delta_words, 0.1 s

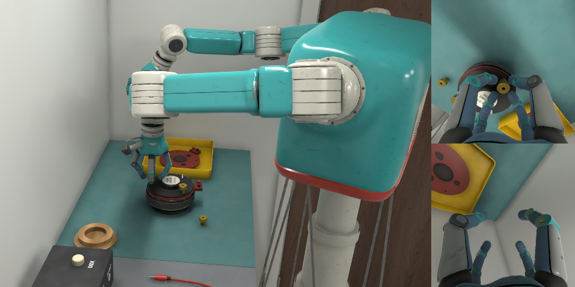R -181 589 1481, -41 91 8, -88 -42 23, 70, tips 0 -41 123, 42 0 123, 0 42 123, -41 0 123. L -124 710 1239, 0 100 0, -100 0 -4, 29, tips 0 21 123, 22 0 123, 0 -21 123, -21 0 123. Base. Camera 801, 3 44 90, 100 -7 0

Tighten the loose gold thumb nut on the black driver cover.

R right 0 close 1t500500500i500500500m500500500r500500500 L left 1 down 1 near 1 ccw 28 close 1t500500500i500500500m500500500r500500500 B500500500
